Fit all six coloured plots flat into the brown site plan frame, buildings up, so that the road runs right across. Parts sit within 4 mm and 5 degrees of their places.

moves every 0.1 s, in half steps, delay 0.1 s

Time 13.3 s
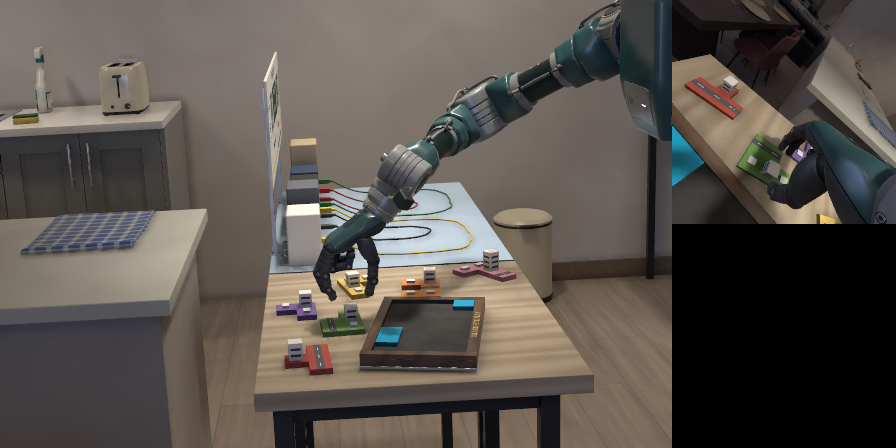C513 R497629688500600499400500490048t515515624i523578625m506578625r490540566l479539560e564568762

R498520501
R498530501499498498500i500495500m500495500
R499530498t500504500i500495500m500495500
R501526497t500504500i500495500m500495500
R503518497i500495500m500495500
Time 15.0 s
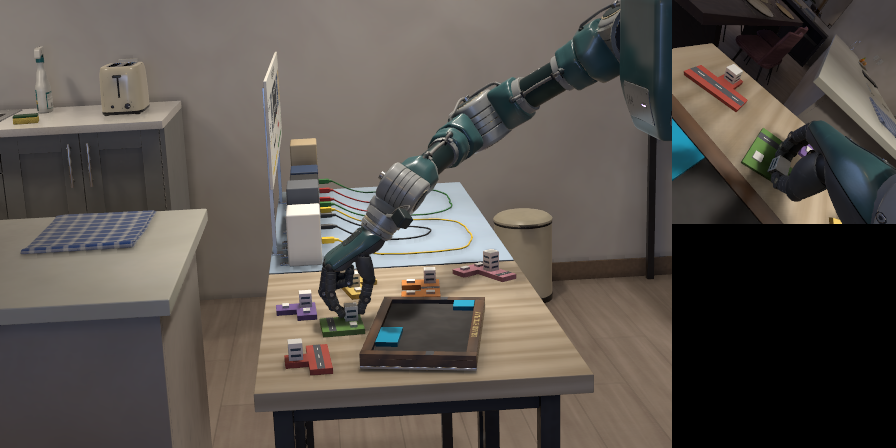C513 R497637688500600499401500490018t515529624i523562625m506562625r490540563l479539557e566571761

Rr500500497l500500498
Rr500500497l500500498
hold
R502490499r500501497l500501498
R502472499
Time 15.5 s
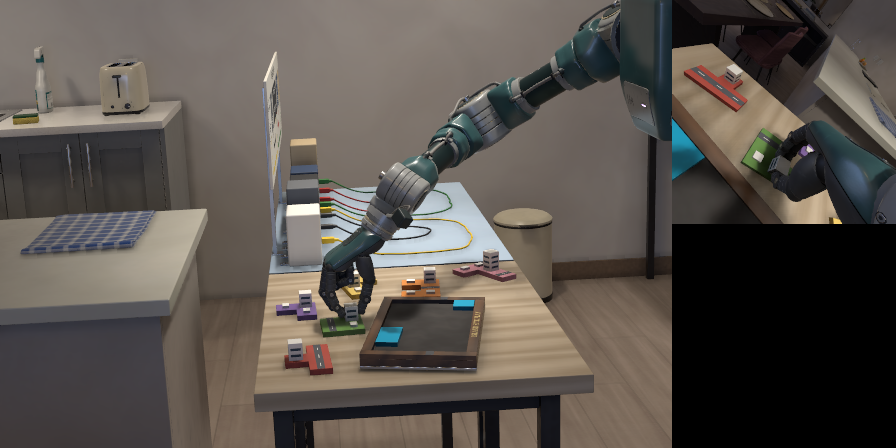C513 R497637688500600499401500490017t515529624i523562625m506562625r490540559l479540553e566571761

R505452496501502502500
R511438489501506502500r500501499l500501499
R524440475500508500500e487482499
R539450458500510500500
R558470440500510500500r499501499
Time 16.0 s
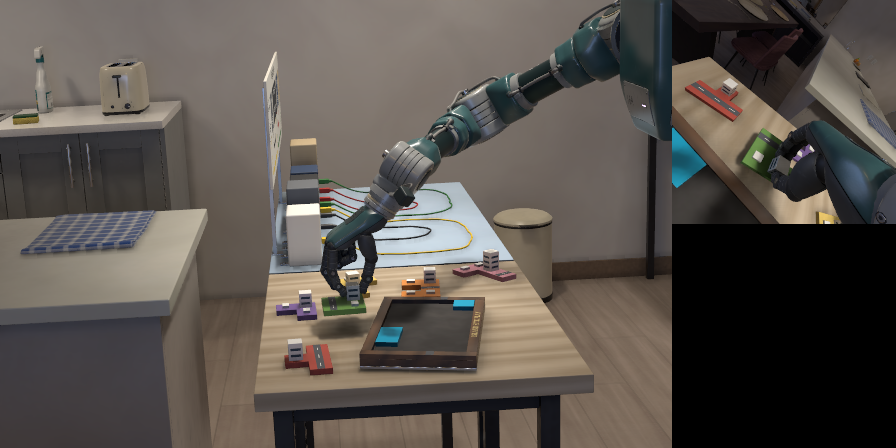C513 R499626687500600499400500493017t515529624i523562625m506562625r490542557l478542552e564568762

R572488423500512500500
R584500414500514500500
R588504408500516500500e487538425
R588504408500516500500e488536416
R584504410500514500500e493536412
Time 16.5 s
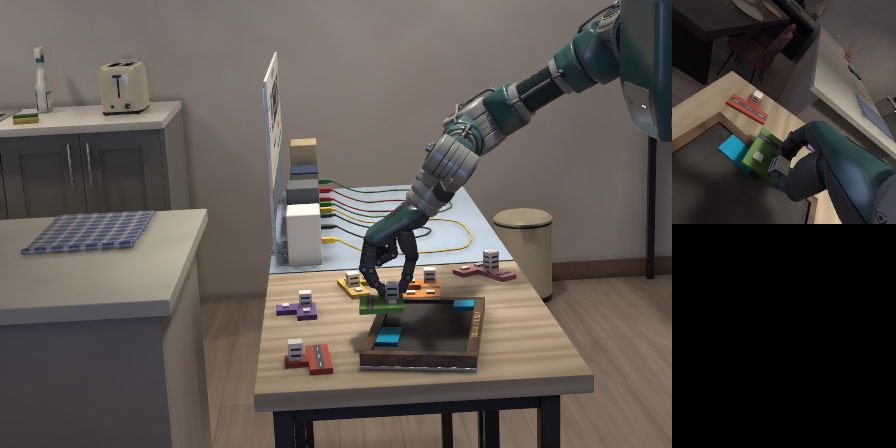C513 R516622668500600498400500504017t515529624i523562625m506562625r490542556l478542551e561574750

R579504418500512500500e498534415
R567504432500512500500
R553506449502510499500
R539510463
R524512475500502500500
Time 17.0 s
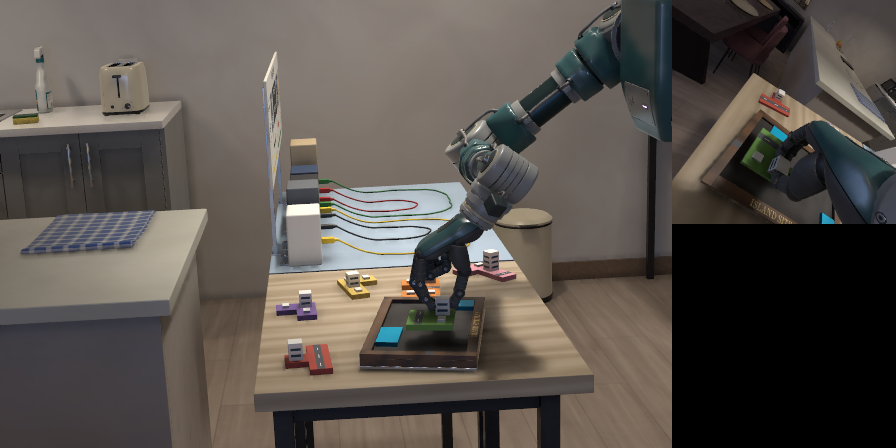C513 R534624650500600498401500515017t515529624i523562625m506562625r490542556l478542551e561582730

R513516488
R504516498
R500512500
hold
R501502497
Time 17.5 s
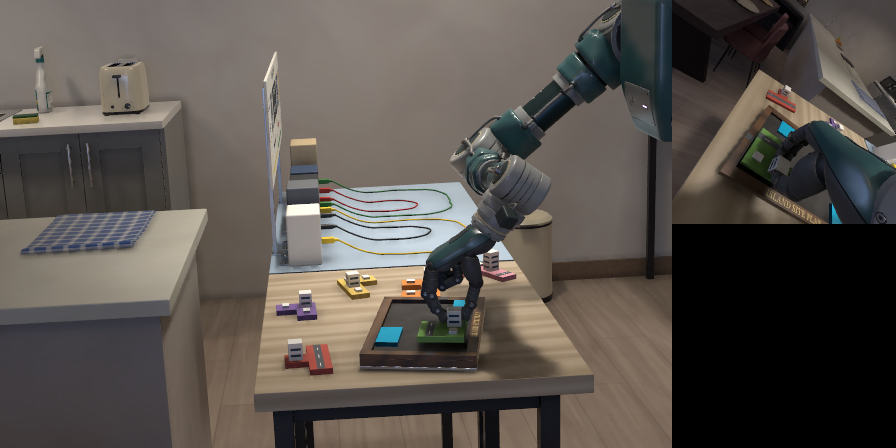C513 R537627647500600498401500516017t515529624i523562625m506562625r490542556l478542551e562585727

hold
hold
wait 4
R504506500501500502500
R506510500
R506512500
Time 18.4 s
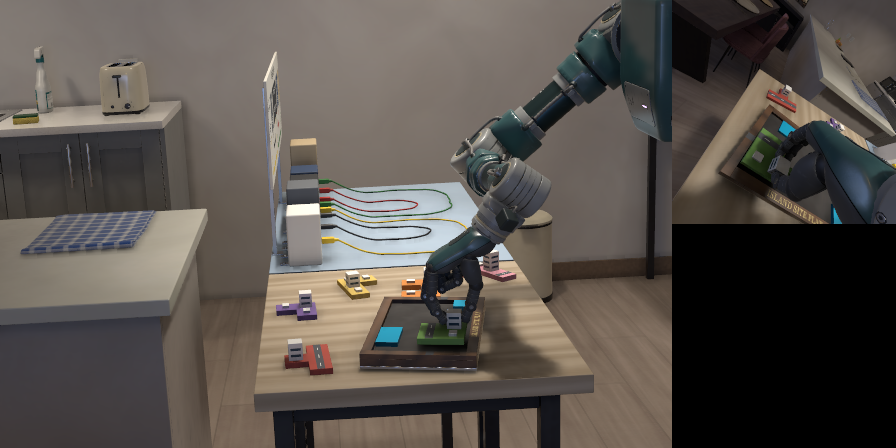C513 R537629647499600498401499516017t515529624i523562625m506562625r490542556l478542551e563585727

R504510498
R502510499
R502510499
R504508498
R507508495
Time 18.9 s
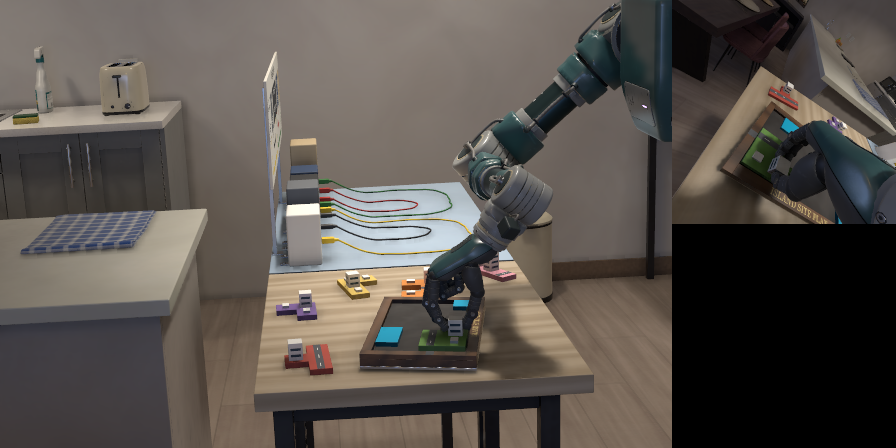C513 R537631647499600498401499516017t515529624i523562625m506562625r490542556l478542551e563586727

hold
R503504497
hold
hold
hold
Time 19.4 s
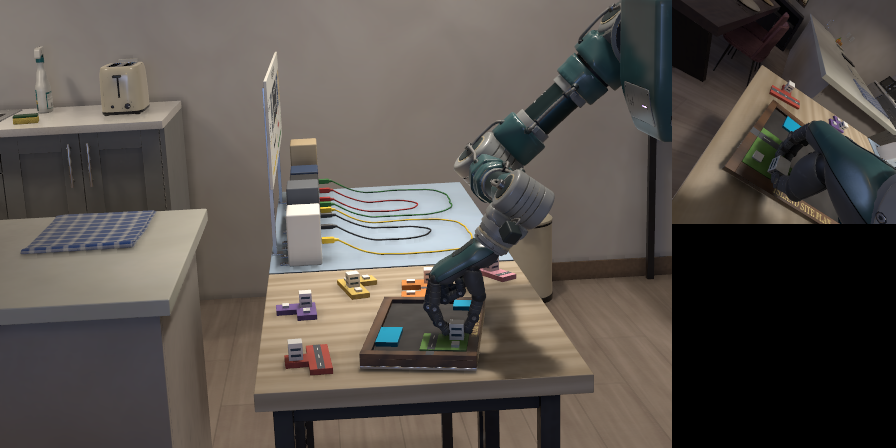C513 R538632647499600498401499516017t515529624i523562625m506562625r490542556l478542551e564587727

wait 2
R504500498t501506499i500497500m500497499
R504502498t500499500i500499500m500499500
Ri500501500m500501500
R504498498t500498500i500501500m500502500
R502478499t500498500i500502500m500502500e491488499
R499458503500502500500t500497500i500503500m500502500e486482502
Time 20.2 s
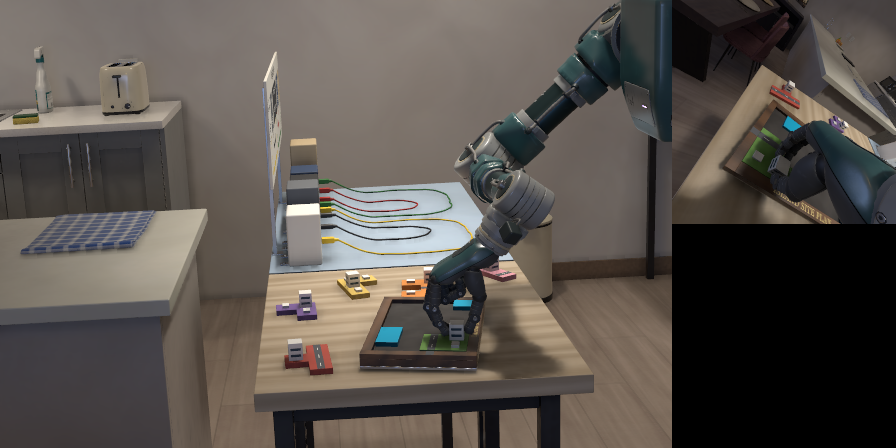C513 R538633647499600498401499516021t515528624i524564626m507564626r490542556l478542551e564587727

R492450516500508500500t500492500i500509499m500509499r500500503l501498502e487482510
R485460538500516500500t500488500i500513500m500514500r500499504l500499503e492488523
R471478568502526499500t500491500r500498507l501498506e499492541
R461494591502534499500e508496557
R453504612502542499500r500500504l500500503e516496571
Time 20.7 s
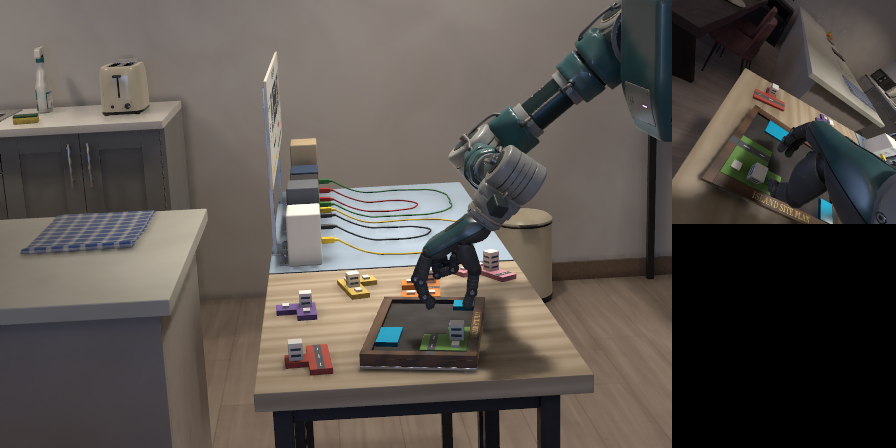C513 R535623654499600498403499526045t515517624i524576626m507577626r490541560l478540555e562583731

R448506622500544500500r500500502l500500502e518492577
R446506628502546499500r500500502e520490576
R446506628502548499500e521488569
R446506628502548499500r500500501l501500501e521486563
R446506628502548499500r500500501e520484559
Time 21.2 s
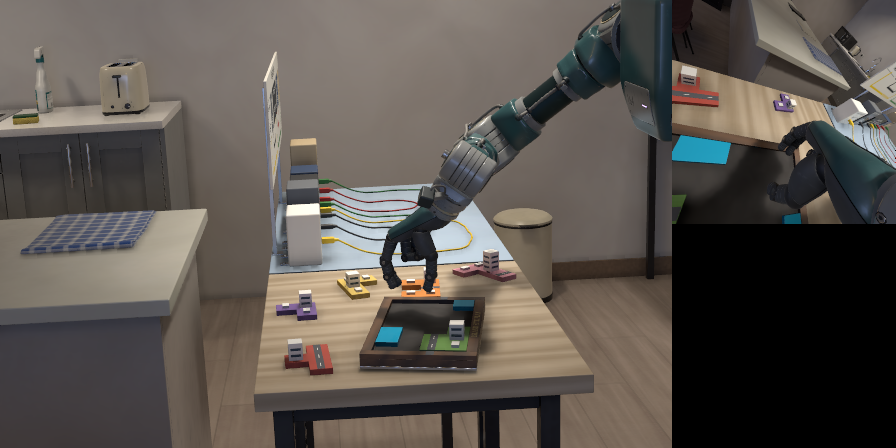C513 R521625685500600499420501560048t515515624i524578626m507579626r490540565l478539559e567582749

R446506628502546499500e518484551
R446504628500546500500e516484545
R447504625500546500500e513484538
R449506620500546500500e507484527
R456506604502540499500
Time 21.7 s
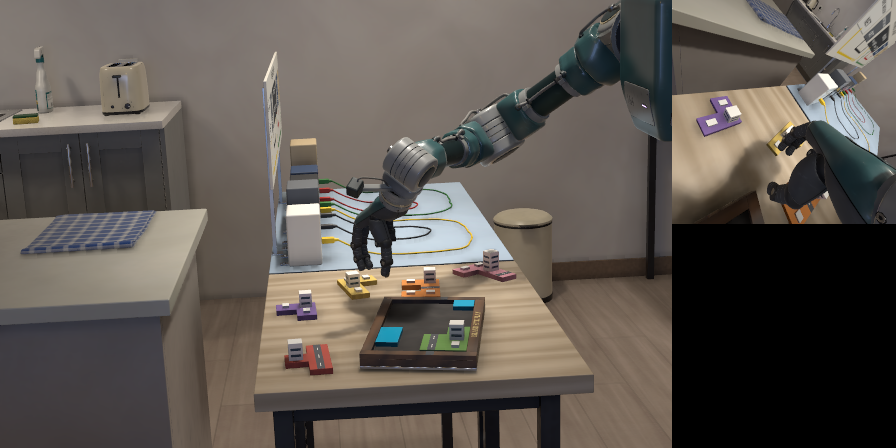C513 R507626718500600498451502587048t515515624i524578626m507579626r490540566l479539559e571578762

R464506586502532499500
R476506557501520502500
R487508531501512502500
R496506512
hold
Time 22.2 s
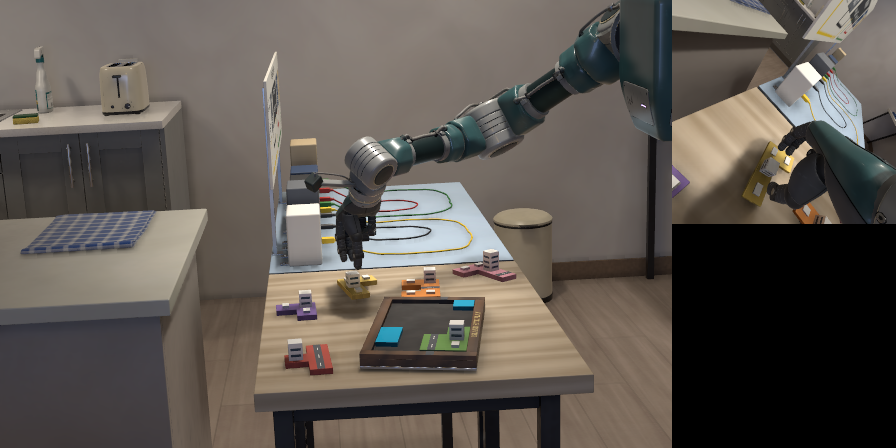C513 R499628737500600498474502597048t515515624i524578626m507579626r490540566l479539559e572576765

hold
hold
hold
R502510499t500505500i500494500m500494500
R502520499501500502500
R502530499t500505500i500494500m500494500
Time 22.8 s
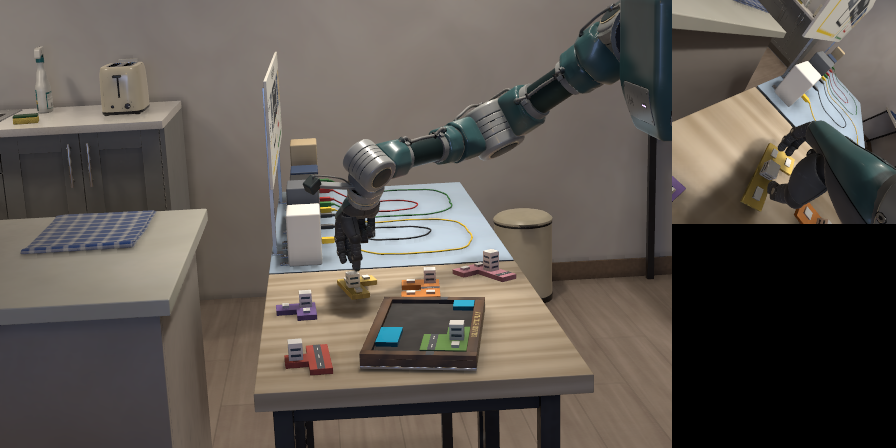C513 R499631738500600499475501597040t515518624i524573626m507574626r490540566l479539559e572576764

R501530497499500503500t500504500i500494500m500494500
R503526497t500504500i500494500m500494500
R503518497t500504500i500494500m500494500
R502510499t500504500i500494500m500494500
Rt499504500i500494500m500494500
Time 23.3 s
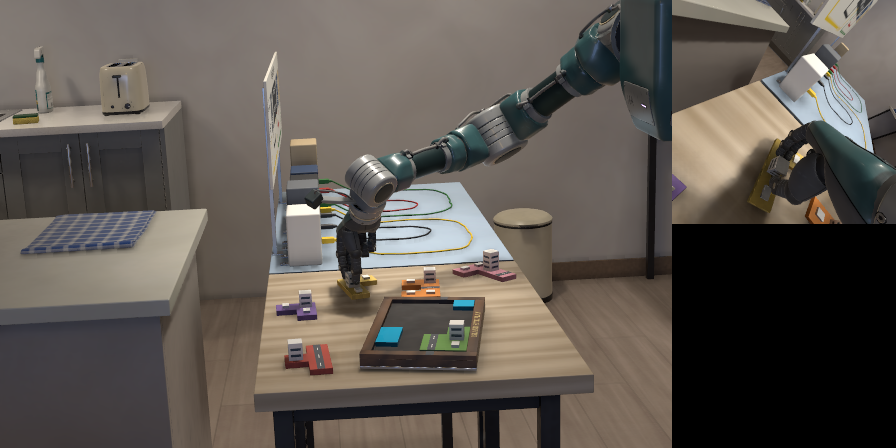C513 R499636738499600498475502597027t516524624i524566626m507566626r490540566l479539559e573578763

Rt499504500i500494500m500494500
Rt500505500i500494500m500494500
Rt501500500i500498499m500496499
Rt501505499i499497499
Rt501510497i499496498m499497497r500500497l500500498
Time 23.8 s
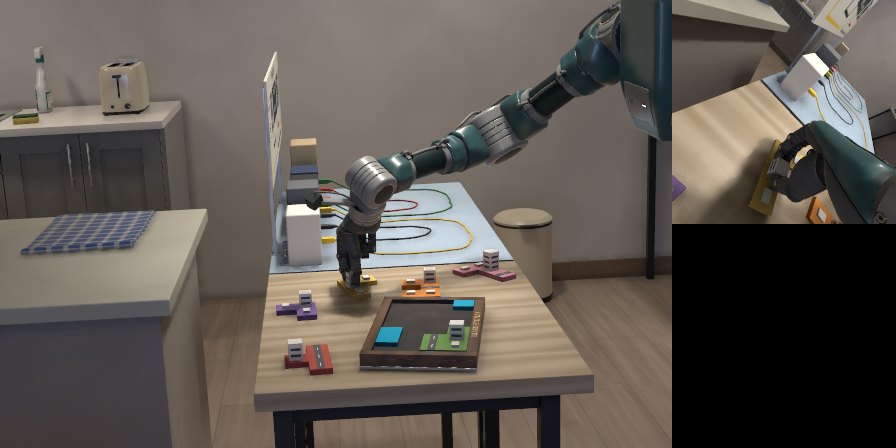C513 R498637738499600498475502597020t515525625i524560626m507560626r490540566l479539559e573579763

Rt501514496i499495498m499496497
Ri499494498r500500497l501500497
Ri499493498m500494498r500500497
Rl501501498
Rr500500497l500500498
hold
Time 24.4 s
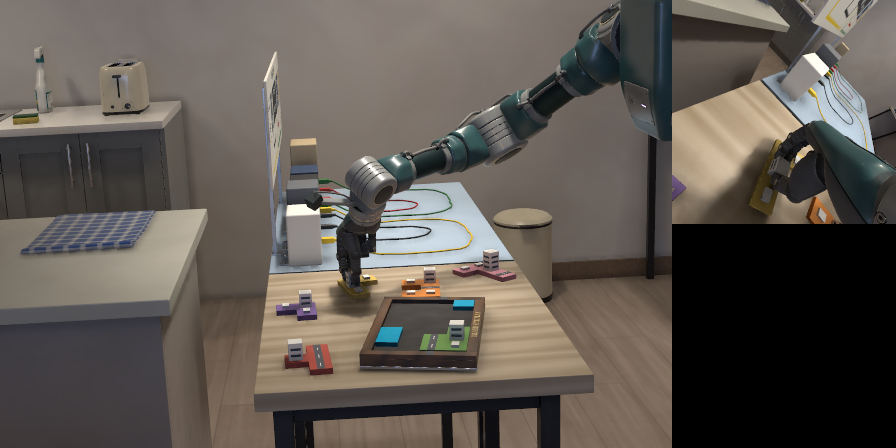C513 R498637738499600498475502597017t515527624i524560626m506560625r490540562l479540556e573579763

Rt500512497r500501497l500500498
hold
R503488497501498502500r500501497l500501498
R504470494e495486509
R507454484500486500500
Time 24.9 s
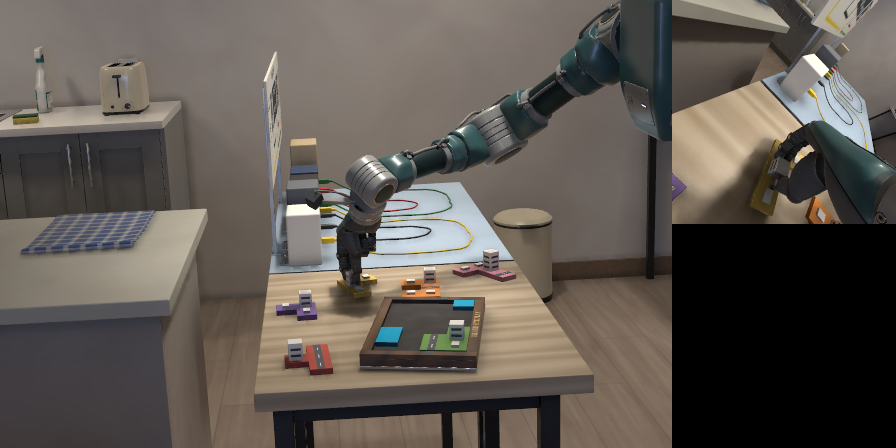C513 R499636738498600498474501596017t514527624i524559625m507560625r490541558l478540553e573579763

R510448470500466500500r500501499l500501499
R512454456500450500500
R517464446502444499500
R518476437499442498500
R518486432499442498500e502488514
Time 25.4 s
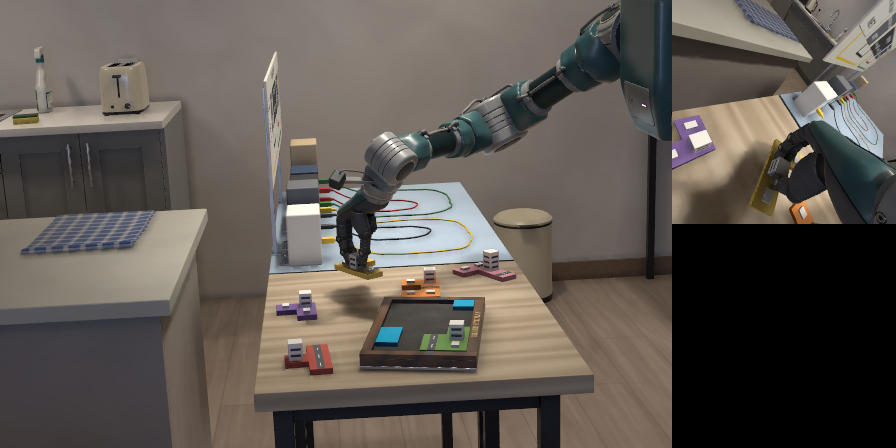C513 R501625729499600499443501582017t514527624i524559625m507560625r490542556l478541551e574574769

R518492432500442500500e501488513
R518496432500444500500e502492510
R518498432498444501500e503494507
R518498432498444501500e502494506
R518498432500442500500e500494504
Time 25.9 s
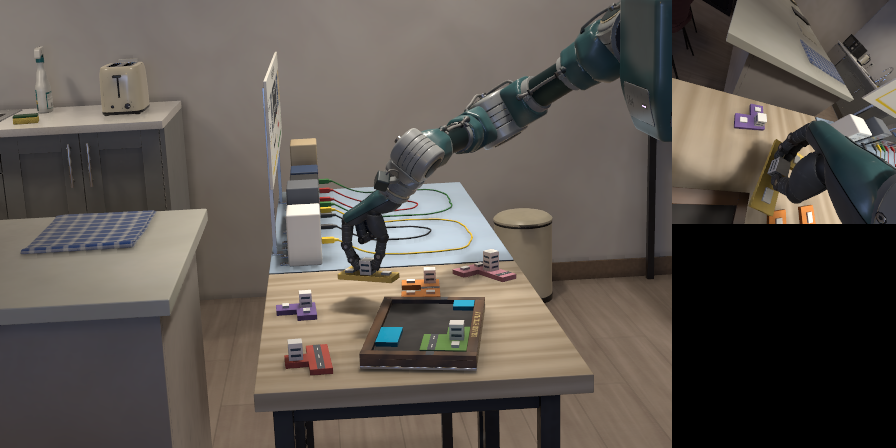C513 R505624712500600498410501544017t514527624i524559625m507560625r490542556l478541551e574572771

R517498430500442500500e496494502
R520500432500444500500e494492500
R520498432498444501500t502512498r500501499
R520498432498444501500
R518498432498442501500
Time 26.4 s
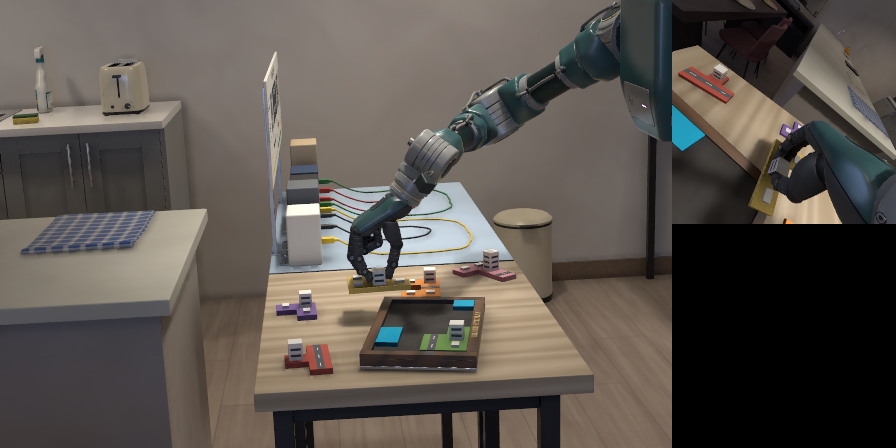C513 R510624693500600499400500491017t515527624i524559625m507560625r490543556l478541551e572570770

R518498432500442500500
R518498432500444500500
R518498432498444501500e476486484
R518500432498444501500e473482481
R518500432498442501500
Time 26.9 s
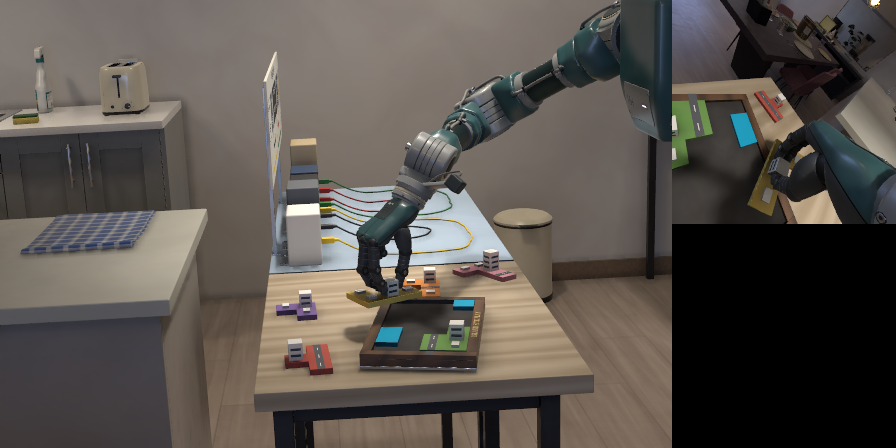C513 R514624676500600499417500444017t515527625i524559626m507560625r490543556l478541551e567567767

R520500432500442500500
R520498432499442498500
R520498432498444501500
R518500432498444501500
R520502432500442500500
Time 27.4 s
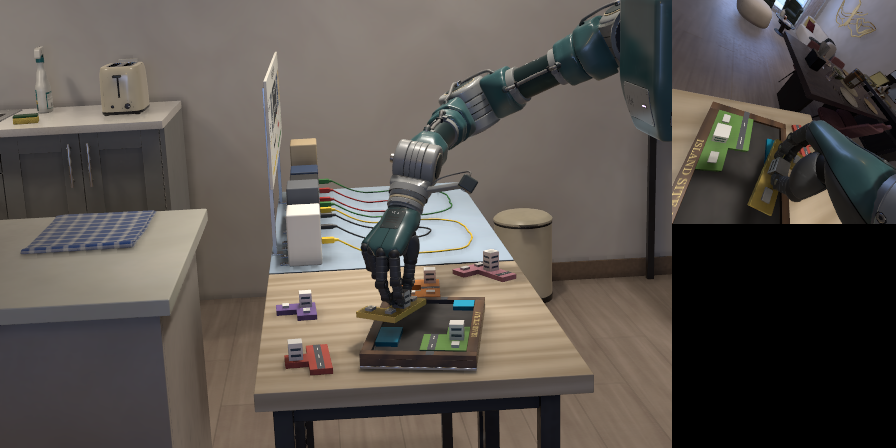C513 R518624661500600499449499414017t515527625i524559626m507560625r490543556l478541551e560564760

R516502438500448500500
R516506448498460501500
R512510467498474501500
R507514486
R503516497
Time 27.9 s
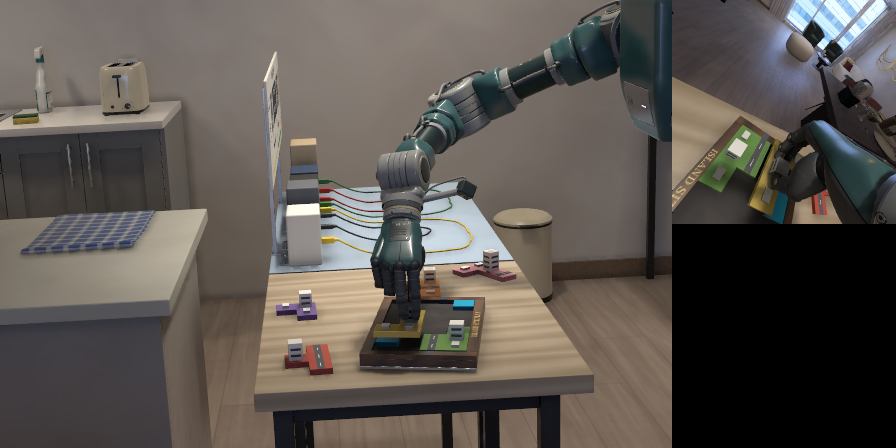C513 R521626649500600499482499402017t515527625i524559626m507560625r490543556l478541551e554564748

R502512499
R504506498
R503502497
hold
hold
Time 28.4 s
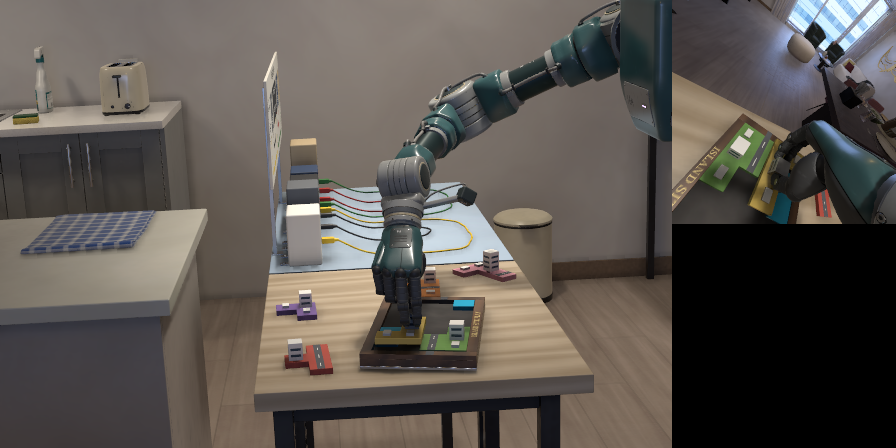C513 R521628649500600499482499402017t515527625i524559626m507560625r490543556l478541551e555565747

R502498499
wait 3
R499500498503502501500e494492496
R497500499504506500500
R497502499
R501506497
R501508497
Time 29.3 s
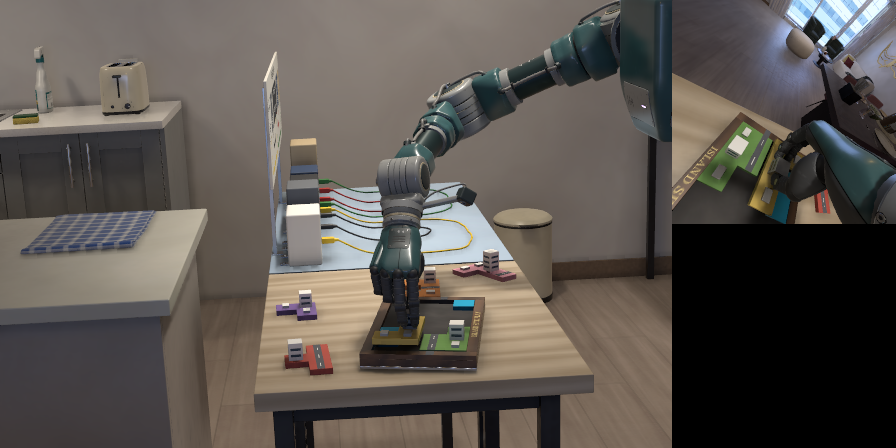C513 R520628649500600500479500402017t515527625i524559626m507560625r490543556l478541551e554563747

R503508497
R504508498t501513496m499495498
R504510498
R500508500
R499508498
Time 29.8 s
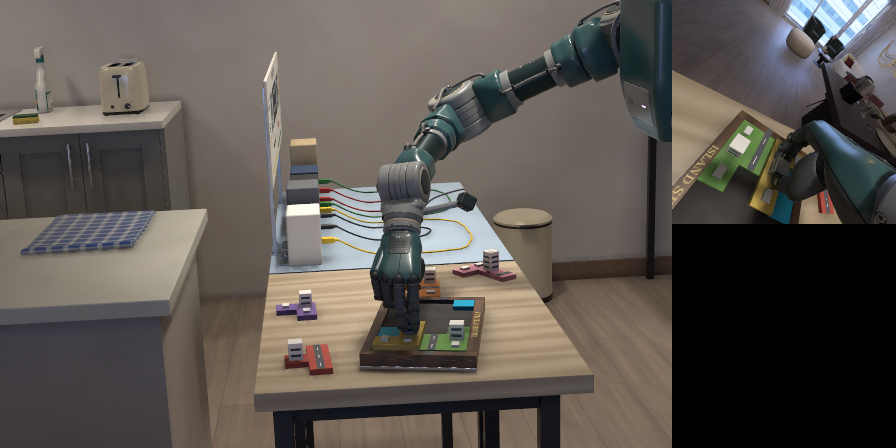C513 R520630649500600500479500402017t515527624i524560626m506560625r490543556l478541551e554565746

R499506498
hold
hold
R502500499
hold
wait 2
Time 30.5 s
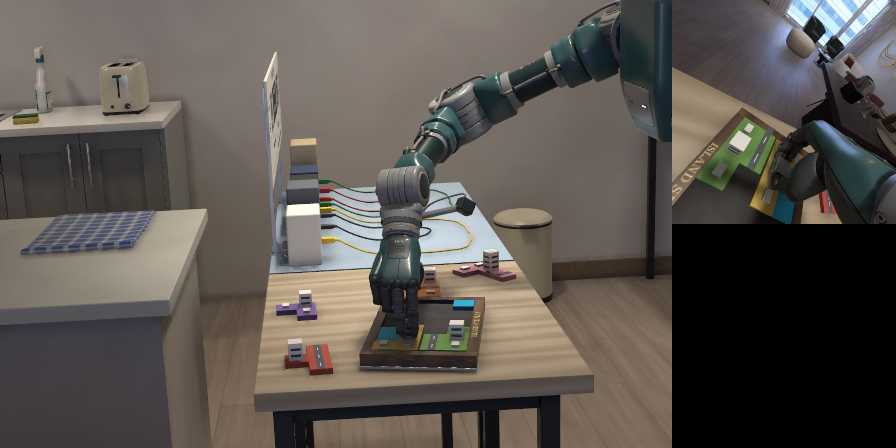C513 R520632649500600500479500402017t515528624i524560626m506560625r490543556l478541551e554565746

Rt501506499i499497499m500497499
R501502497t499500500i500499500m500499500
Rt500499500i500501500m500501500
R502498499t500499500i500502500m500502500
R501480502t500499500i500503500m500503500
R497462508501502502500t500498500i500503500m500503500
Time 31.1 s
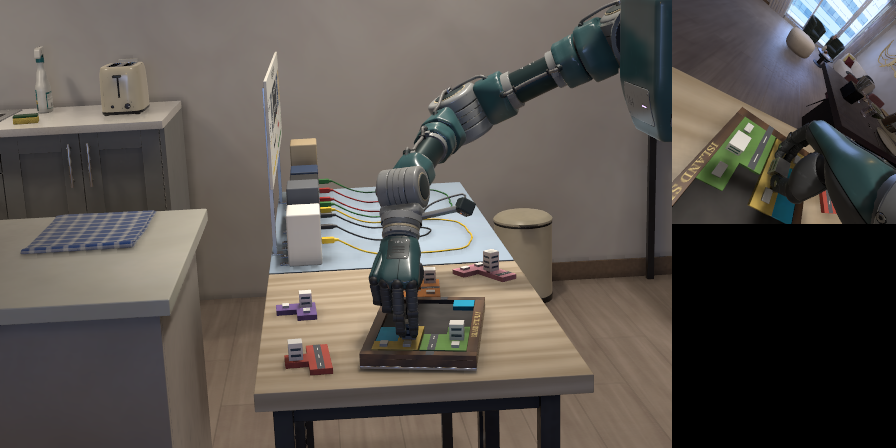C513 R519632649500600500479500402021t515525624i524561626m506562626r490543556l478541551e554566746

R484452524501512502500t500493500i500511500m500510500r500499504l500499501
R470458544500526500500t500488500i500515500m500515500l501497503
R454474568500540500500t500491500i500513500r500498507l501498505
R443488583500550500500t500496500
R438500592500556500500r499500503l500500502e525492550
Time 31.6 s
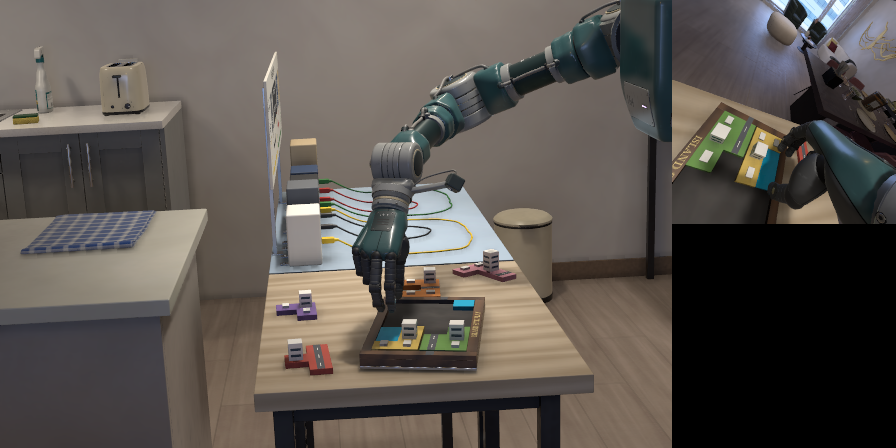C513 R512623660500600500460500408047t514515624i524577626m506577626r490541562l479539555e556561754

R438504592500558500500r500500502l500500502e524494544
R437504590500558500500r500500502e523500536
R437504590500558500500r500500502e521502530
R435504591500558500500r500500502l501500502
R435502591501556502500
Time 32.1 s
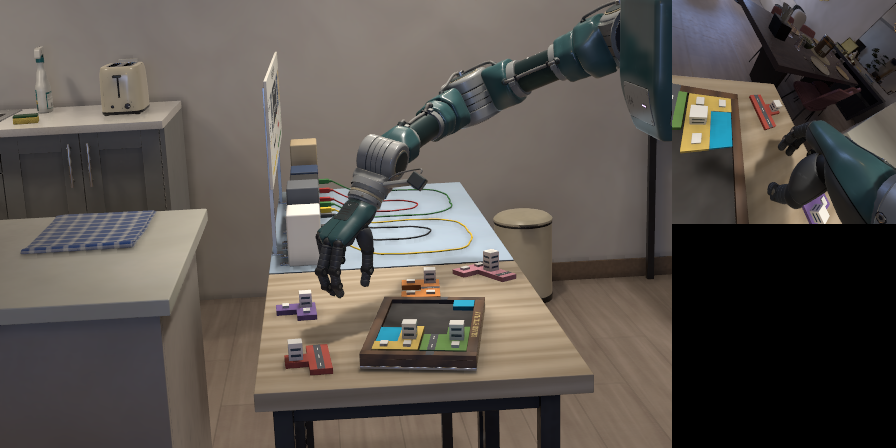C513 R496624684501600499421500439048t514515624i524578626m506578626r490541565l478539558e562560765

R437504590503556501500
R439506589501556502500
R444510581501552502500
R454514568501544502500
R469518541501530502500
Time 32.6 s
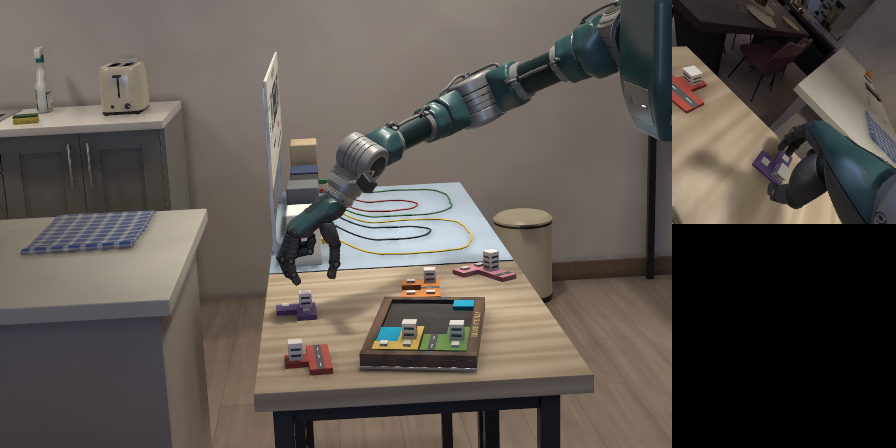C513 R479626708500600498401500485048t514515624i524578626m506578626r490541566l479539559e565562767

R485520521502518499500
R496512506
R500504500
hold
hold
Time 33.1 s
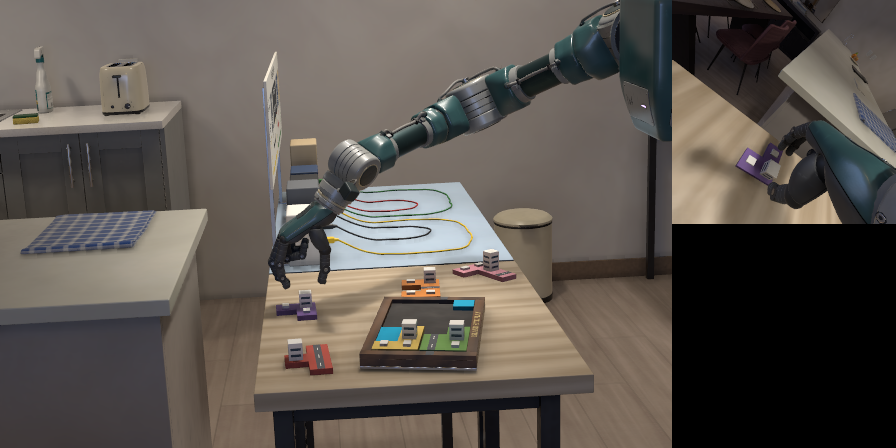C513 R477629711500600499400500493048t514515624i524578626m506578626r490541566l479539559e564564766

hold
R503508497t501505500i500494500m500494500
R502518499e498502496
R502528499501500502500t500505500i500494500m500494500
R502528499t500504500i500493500m500494500
R504526498t500504500i500493500m500494500
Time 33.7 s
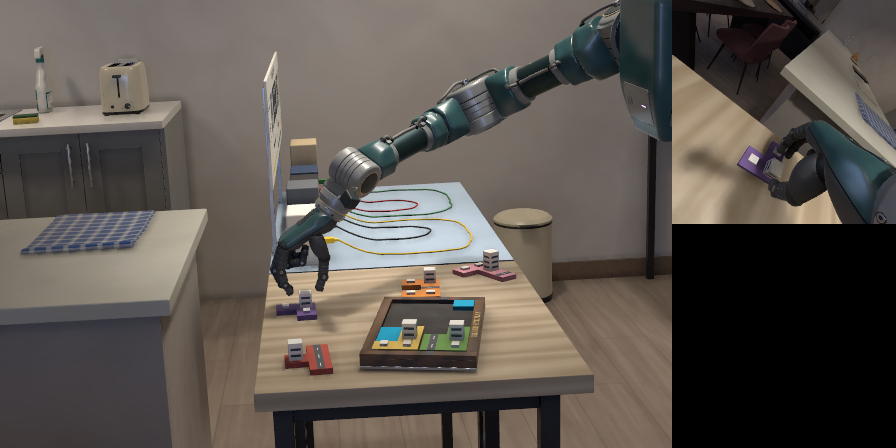C513 R477633711499600499400499493037t515520624i524572626m506572626r490541566l479539559e564564765

R504520498t500504500i500493500m500494500
Rt500505500i500493500m500494500
R501502497t500505500i500493500m500494500
Rt500505500i500493500m500494500
Rt500505499i500493499m500494499
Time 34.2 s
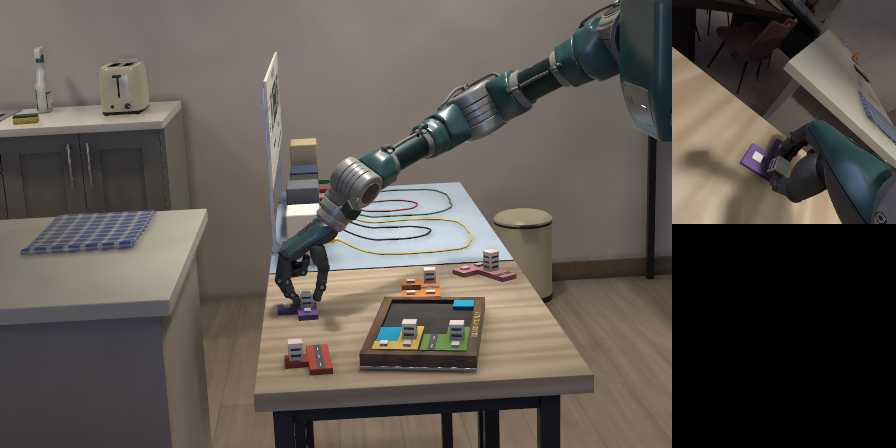C513 R477637711499600499400499493020t515526625i524561626m506561626r490541566l479539559e565567764

Rt500500499i499498499m500494499
Rt500506499i499496499m500498499
Rt501511497i499495498m500497498r500500498l500501498
Rt501516497i499493498m500496498r500500497l500500497
hold
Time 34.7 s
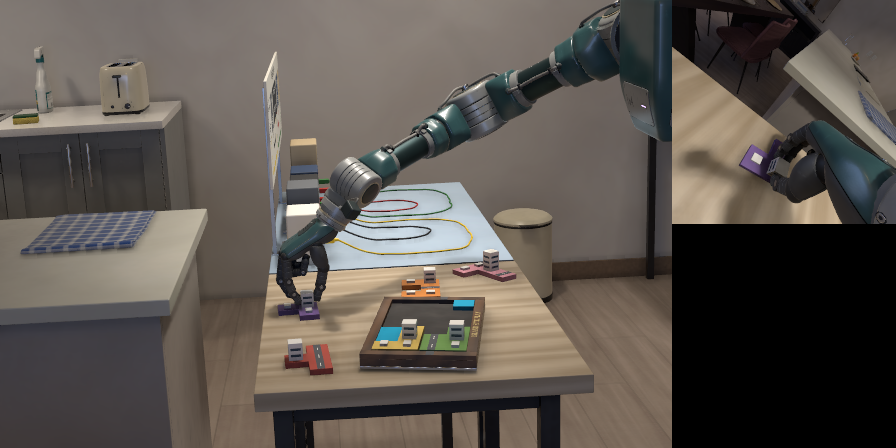C513 R477637711499600499400499493018t515526624i524559626m506560626r490541565l479539558e565567764

Rm500495498r500500497l501500497
Rt502513497m500494497r500500497
Ri498492497l501501498
Rr500500497l500500498
hold
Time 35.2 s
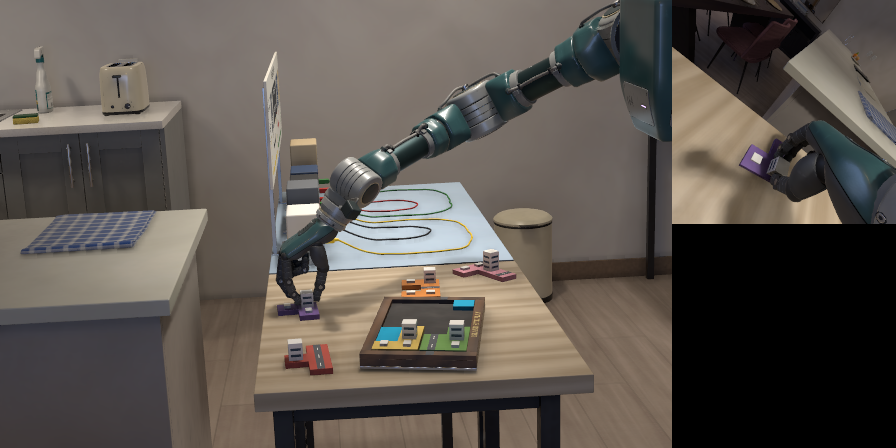C513 R477637711499600499400499493017t515527625i524559626m507560625r490541560l479540554e565567764

Rr500500497l500500498
R504488498500498500500
R505470496500496500500
R507456495498484501500r499501498l500501499
R510454492500464500500
R514462488500448500500
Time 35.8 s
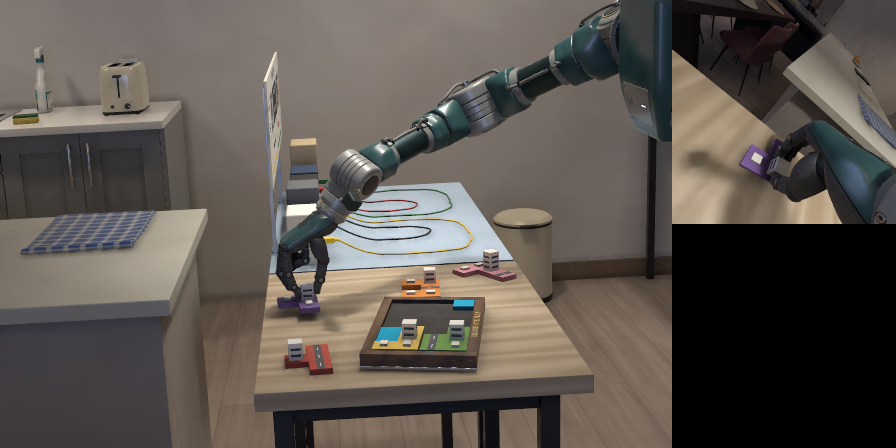C513 R477632710499600499401499488017t515527625i524559626m507560625r490541557l479540552e565564766

R520466479499442498500
R526474472499440498500i499493498r500502499l500501499e496470512
R528480469500440500500
R532488468500440500500
R534494467499440498500
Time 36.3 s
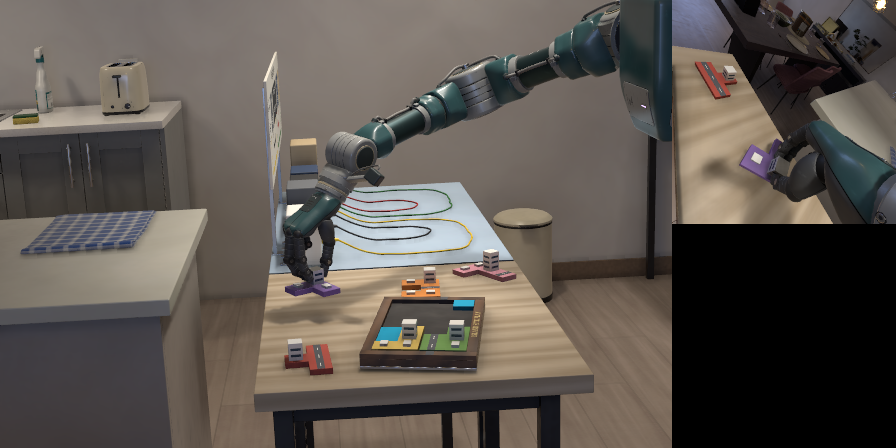C513 R482624706500600499417499444017t515527625i524559626m507560625r490543556l478541551e565557770

R532496468497440499500
R531498466497440499500
R534498467500440500500
R533498465500438500500
R532498468500440500500
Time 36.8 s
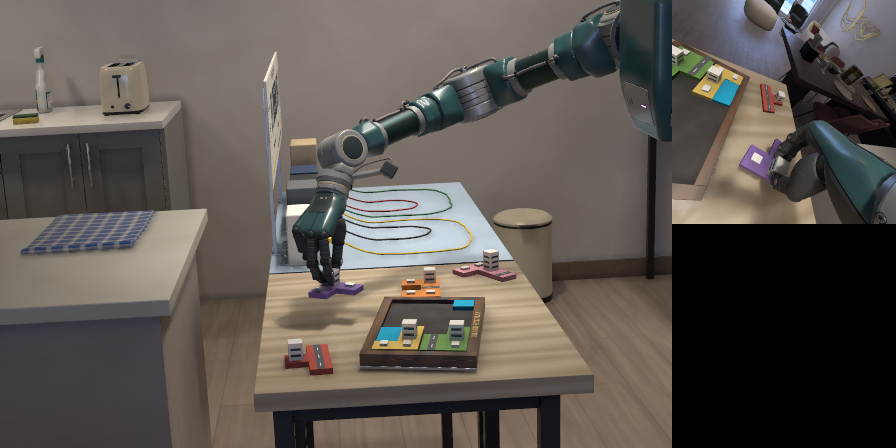C513 R489624698501600499456500410017t515527625i524559626m507560625r490543556l478542550e563559767

R531498466500440500500e479506463
R532498468500440500500e478502461
R532498468500440500500e476502456
R532498468500440500500e474504452
R531498466500440500500e475502450
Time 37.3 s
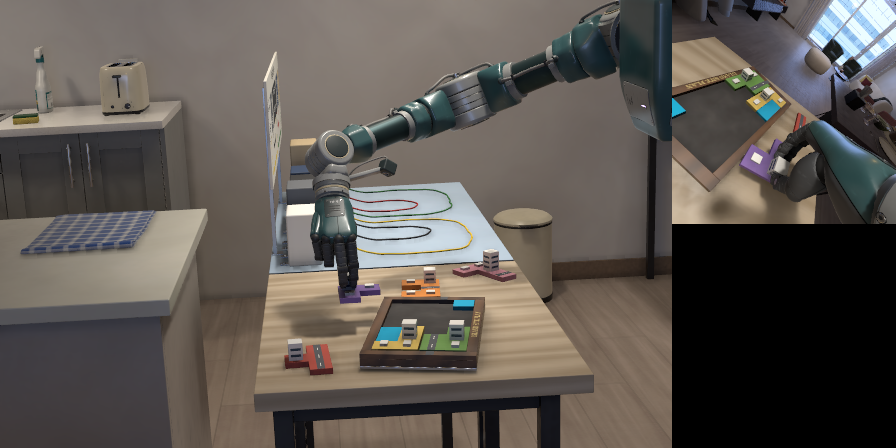C513 R497624690501600500506500400017t515527625i524559626m507560625r490543556l478542550e558561758

R531498466500442500500e475500448
R531498466500442500500e476498445
R532498468500442500500e478496446
R532498468500440500500
R532498468500440500500
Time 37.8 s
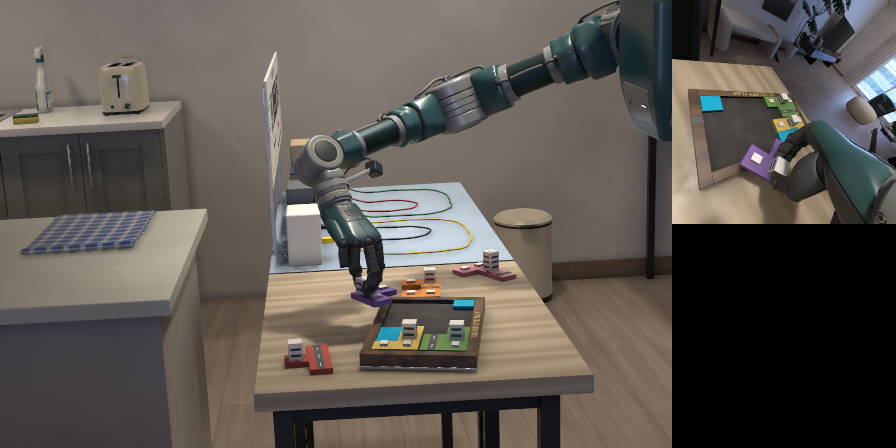C513 R504624682500600500555500416017t515527625i524559626m507560625r490543556l478542550e552561746

R531498466500442500500
R532500468500442500500
R530500468500442500500
R530502468500444500500
R528506469500452500500
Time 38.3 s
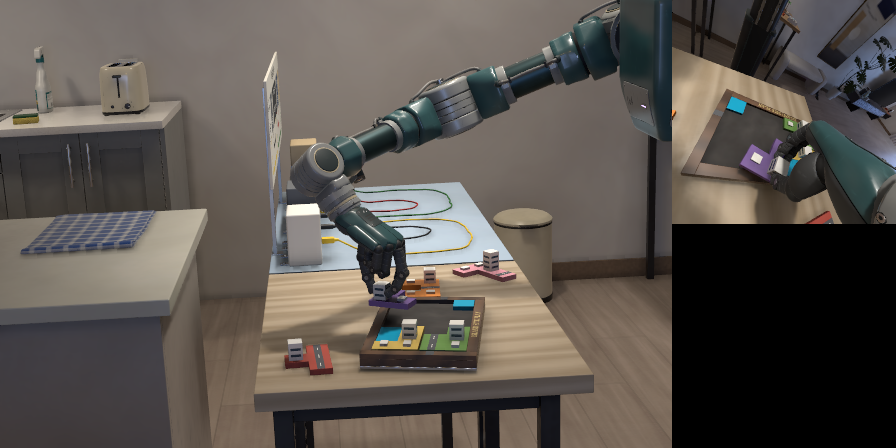C513 R512624674500600500589500454017t515527625i524559626m507560625r490543556l478542550e548560732

R521512478502466499500e496498458
R513516488502484499500e498498473
R506514498
R502512499500500500500t503513497m499495498
R502506499
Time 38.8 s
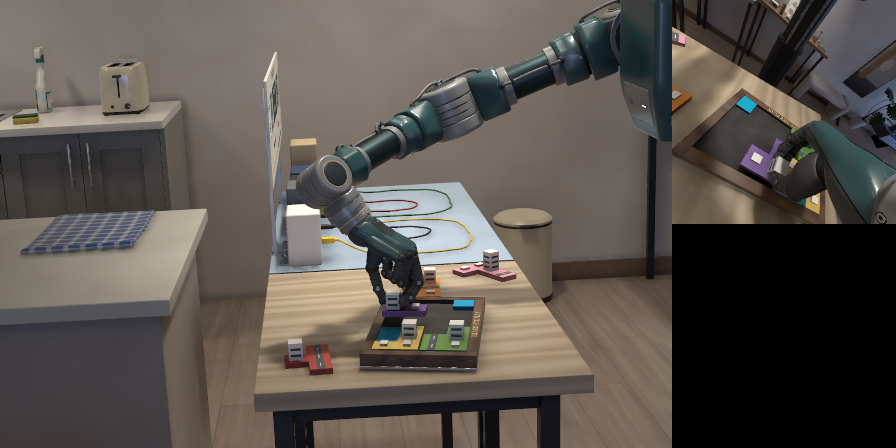C513 R516627670500600501598500478017t515527625i524559626m507560625r490543556l478542550e547560724

hold
hold
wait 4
Rt501514496
hold
hold
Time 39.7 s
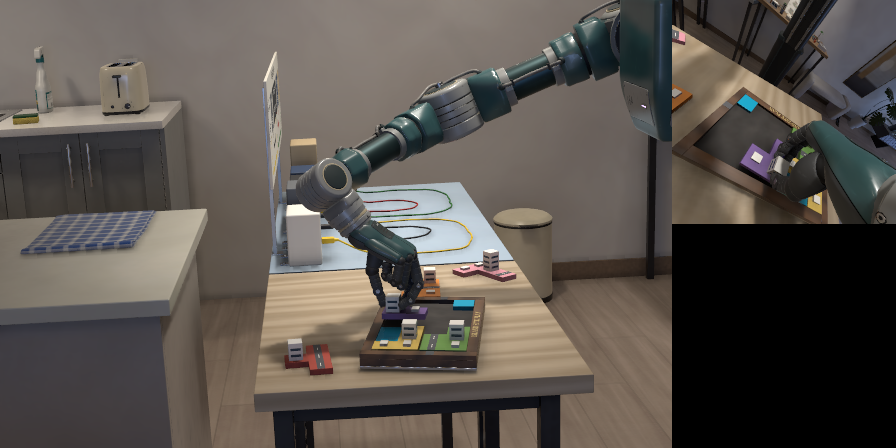C513 R515628670500600501598500478017t516527625i524559626m506560625r490543556l478542550e547561724

hold
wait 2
R503500497502496499500
R502502495504494500500
R502506495
R501508497
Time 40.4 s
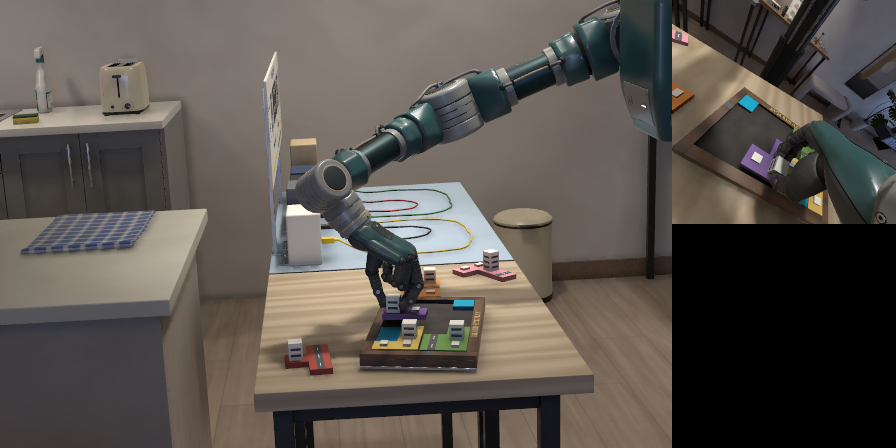C513 R515628669500600502598501481017t516527624i524559626m506560625r490543556l478542550e547560722

R502508499
R502508499
R504508498
R503508497
R500506496
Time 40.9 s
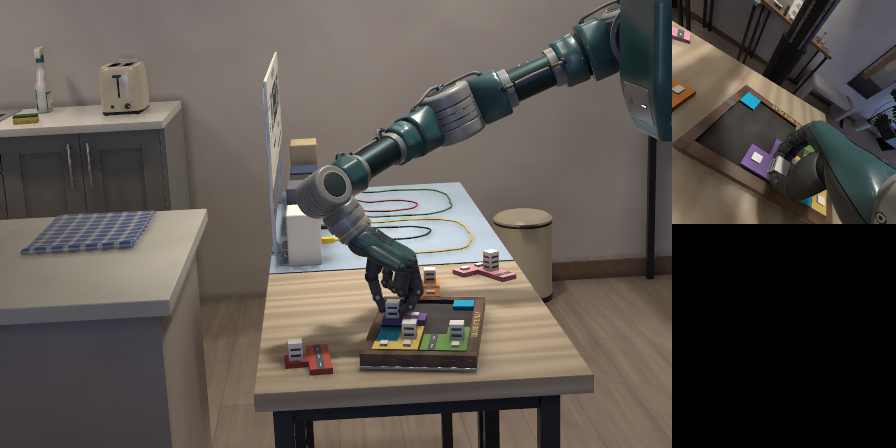C513 R515631669500600502598501481017t516527624i524559626m506560625r490543556l478542550e548561721

R497506493
R500506494
hold
R502502499
hold
